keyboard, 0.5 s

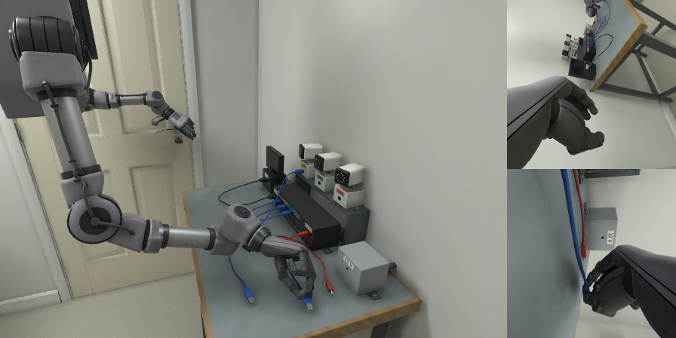R 111 485 464, 26 60 -76, 97 -18 19, 0, tips 14 39 123, 22 61 126, 5 45 120, -11 40 59, -27 38 54. L -325 362 1361, 51 81 29, -64 13 75, 29, tips 15 -25 124, 22 -69 125, 5 -69 125, -11 -40 66, -27 -38 59. Base. Camera 514, 0 37 93, 100 0 0

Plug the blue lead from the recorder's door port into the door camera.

R> a62 r39 w19 i1 q18 l1 thumb 0 -1 1 index 0 1 1 middle 0 1 1 ring 0 2 -2 little 0 1 -1 L> x1
